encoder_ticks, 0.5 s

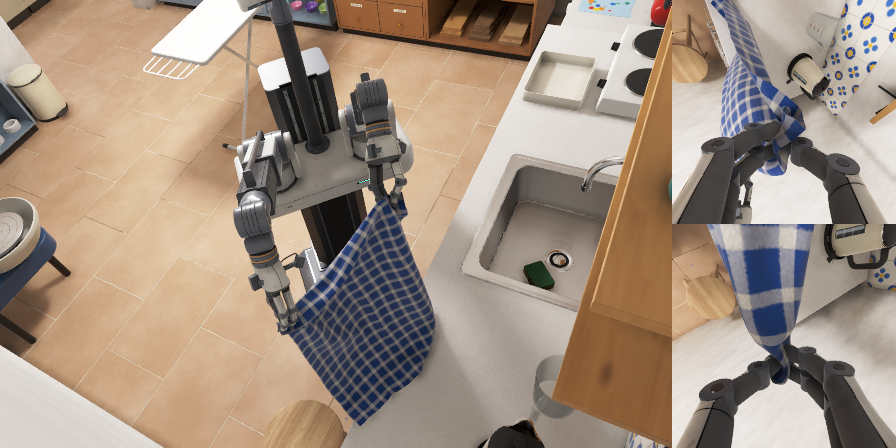R joints 5 121 237 -1 -90 -29, 736 -234 1325, 51 -6 -86, 80 41 44, 1, tips 0 -12 145, 12 5 148, -12 7 148. L joints -9 136 83 1 -88 -136, 573 82 1399, 73 -14 -66, 59 61 53, 0, tips 0 3 144, 12 -10 145, -12 -9 146. Torso joints 689. Camera 1329 -107 2336, -62 4 -78, 28 94 -17
2105,3424,237,2038,1022,1723,1,0,-12,145,12,5,148,-12,7,148,1946,3599,83,2063,1047,500,0,0,3,144,12,-10,145,-12,-9,146,689

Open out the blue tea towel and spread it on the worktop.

2134,3413,265,2042,1133,1580,0,0,19,127,12,-21,132,-12,-19,133,1835,3607,18,2050,1245,561,0,0,-23,126,12,10,135,-12,14,134,689
